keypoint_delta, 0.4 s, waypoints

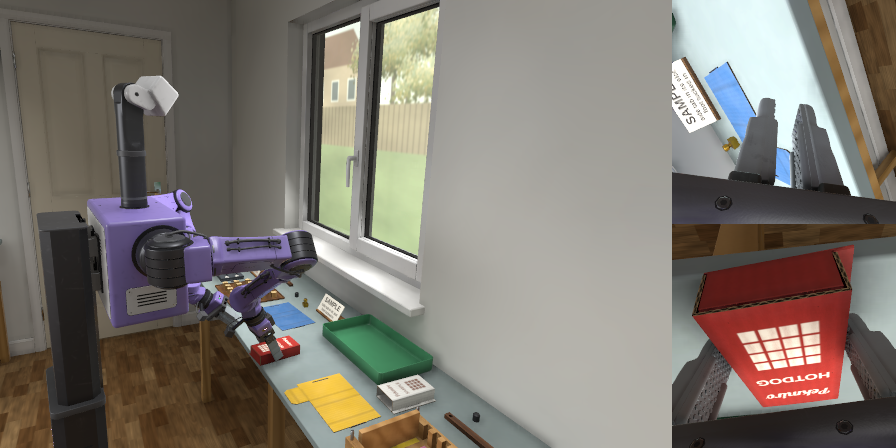R -180 699 1270, 34 91 23, -57 1 82, 86. L -328 677 1416, 71 66 26, -71 67 24, 16. Base. Camera 1486, 1 22 98, 100 -4 0

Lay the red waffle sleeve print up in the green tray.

R468508478528475535541474517 L520475572467527487471542470 B500500500
